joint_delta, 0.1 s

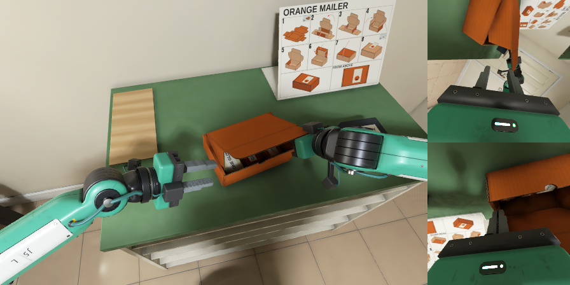R joints 60 62 -77 123 -148 61 65, 595 -266 98, 69 10 -72, -12 99 2, 2. L joints 59 45 -75 114 -78 29 72, 517 -7 159, 10 -93 -36, 38 -30 88, 40. Torso joints 660. Base. Camera 298 37 612, 54 -14 -83, -26 -97 -1

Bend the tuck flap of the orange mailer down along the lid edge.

R501499499496509502497501 L345446645434733548279500 B500500500
